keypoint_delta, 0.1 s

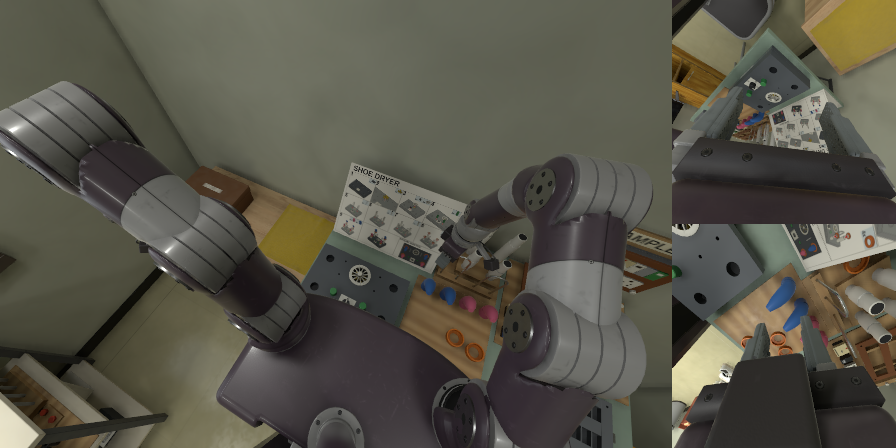R 320 709 324, -1 100 0, 77 0 63, 40. L -296 616 308, 44 89 6, -14 1 99, 94. Base. Camera 969, 0 85 53, 100 0 0

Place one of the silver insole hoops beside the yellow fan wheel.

R538507515510500495496499509 L500500500
